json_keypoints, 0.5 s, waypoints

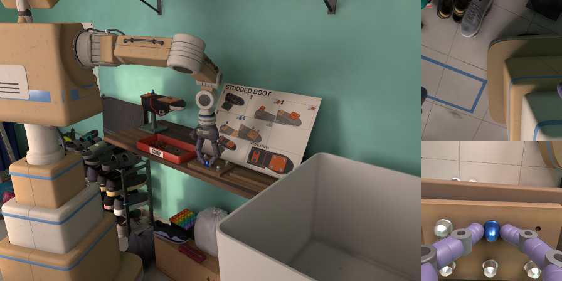R 131 -574 782, 0 0 -100, 41 91 0, 15, tips 0 -16 146, 0 16 147. L 272 218 727, 0 0 -100, 0 -100 0, 126, tips 0 75 146, 0 -74 147. Base. Camera -911 -860 1269, 91 24 -35, 25 -97 0
{"right": {"points": [131.2, -574.1, 901.9, 124.1, -590.2, 781.9, 138.4, -557.9, 781.9], "thumb": [0.0, -16.0, 146.0], "index": [0.0, 15.9, 146.6]}, "left": {"points": [272.3, 217.7, 846.8, 272.0, 144.8, 726.7, 272.0, 290.9, 726.9], "thumb": [0.0, 74.6, 146.0], "index": [0.0, -74.1, 146.5]}, "base": [0.0, 0.0, 0.000]}

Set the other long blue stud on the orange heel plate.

{"right": {"points": [130.7, -573.9, 901.9, 127.2, -583.2, 781.9, 135.3, -564.9, 781.9], "thumb": [0.0, 2.0, 138.5], "index": [0.0, -9.0, 134.6]}, "left": {"points": [272.2, 218.3, 846.4, 272.2, 145.3, 726.4, 272.1, 291.4, 726.5]}, "base": [0.4, 0.5, 0.001]}
